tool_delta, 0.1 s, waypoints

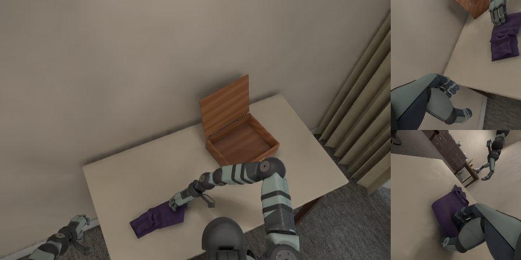R -29 1360 499, -13 99 -4, -94 -13 -31, 39, tips 12 13 104, 18 64 105, 3 64 105, -11 64 103. L -387 1253 363, -1 100 1, -12 1 -99, 45, tips 13 -10 104, 17 -68 105, 4 -68 105, -11 -68 102. Base. Camera 1375, 2 83 55, 100 -3 0

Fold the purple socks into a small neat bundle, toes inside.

R502502504500500500492t500505500i500495500m500496500r500496500 L499500500t500500500i500500500m500500499r500500500 B500500500
